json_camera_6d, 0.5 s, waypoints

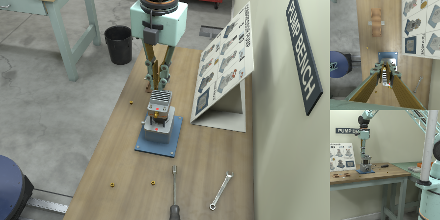R -21 -82 805, -3 68 73, 93 28 -22, 9. Base. Camera 725, 2 -68 -74
{"arm": {"position": [-0.021, -0.082, 0.805], "rotation": [0.355, -0.678, 0.643, 0.934, 0.282, -0.219], "gripper": 0.009}, "base": [0.000, 0.000, 0.000]}

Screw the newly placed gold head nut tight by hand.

{"arm": {"position": [-0.019, -0.081, 0.804], "rotation": [0.647, -0.549, 0.529, 0.762, 0.487, -0.427], "gripper": 0.007}, "base": [0.000, 0.000, 0.000]}
